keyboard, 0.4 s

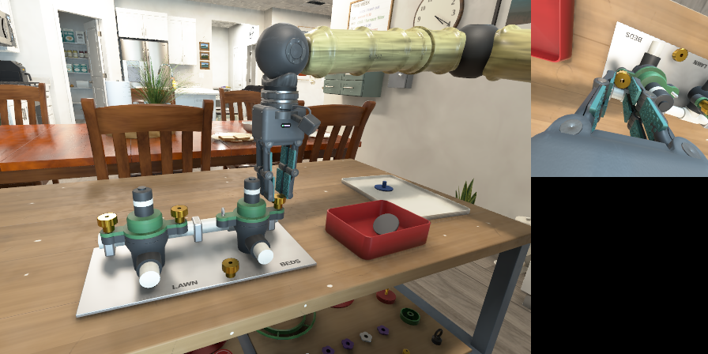R 25 187 521, 0 100 0, -91 0 -41, 25. Camera 1105, 1 31 95, 100 -4 0

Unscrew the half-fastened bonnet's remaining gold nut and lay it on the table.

> a3 f1 q6 x5
